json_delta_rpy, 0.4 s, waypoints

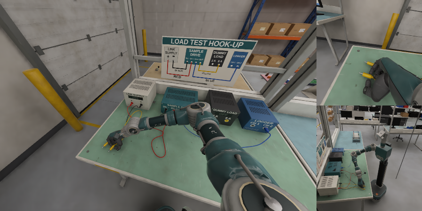R 511 79 -4, -27 39 -88, 81 58 1, 7, tips 18 31 106, 18 63 107, 7 44 74, -10 40 66, -22 40 59. Base. Head -25 42. Camera 129 -38 606, 67 -31 -67, -42 -91 0

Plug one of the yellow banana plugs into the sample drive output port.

{"arm": {"position": {"x": -1.3, "y": -0.9, "z": -4.1}, "rotation": {"roll": -0.2, "pitch": 0.3, "yaw": 0.0}, "grip": 0.06, "thumb": {"thumb_x": -1.0, "thumb_y": 2.1, "thumb_z": 1.1}, "index": {"index_x": -0.3, "index_y": -3.1, "index_z": 0.8}, "middle": {"middle_x": 0.0, "middle_y": 0.1, "middle_z": -0.5}, "ring": {"ring_x": 0.0, "ring_y": 0.0, "ring_z": -0.1}, "little": {"little_x": 0.2, "little_y": -0.1, "little_z": -0.6}}, "head": {"pan": 0.1, "tilt": 0.0}}
